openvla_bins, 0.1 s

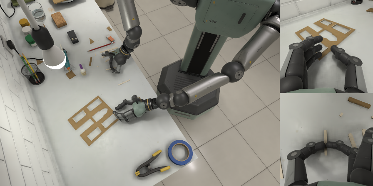R -165 -142 1147, -55 50 66, -36 -86 35, 1, tips 0 -12 129, 23 94 136, 0 7 130, -23 102 129. L -108 92 995, -95 22 23, -3 -77 64, 20, tips 0 20 145, 23 -18 147, 0 -18 147, -23 -18 147. Camera 962, 1 -46 -89

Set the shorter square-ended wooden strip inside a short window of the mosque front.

128 127 125 128 128 128 0 128 128 128 128 128 128 128 128 128 128 128 128 128 128 128 128 128 128 40 128 128 128 128 128 128 128 128 128 128 128 128
